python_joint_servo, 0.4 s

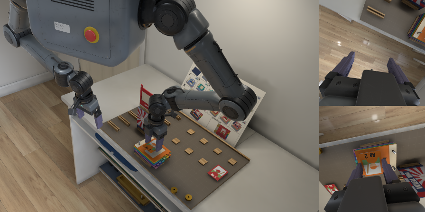R joints 3 48 -68 112 -41 -61 -43, 147 -188 95, 0 0 -100, 43 91 0, 55. L joints 24 38 -114 124 12 -82 85, 93 84 165, 17 -3 -99, -22 -98 0, 94. Torso joints 718. Base. Camera -803 -502 1053, 76 24 -60, 36 -93 8
right.servo_j([0.046, 0.840, -1.185, 1.960, -0.718, -1.056, -0.749])
right.gripper.move(0.055)
left.servo_j([0.417, 0.662, -1.986, 2.168, 0.203, -1.434, 1.476])
left.gripper.move(0.094)
torso.move(0.718)
base.move(0.000, 0.000, 0.000)

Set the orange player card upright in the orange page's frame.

right.servo_j([0.056, 0.838, -1.192, 1.933, -0.696, -1.038, -0.772])
right.gripper.move(0.045)
left.servo_j([0.416, 0.662, -1.985, 2.168, 0.203, -1.434, 1.475])
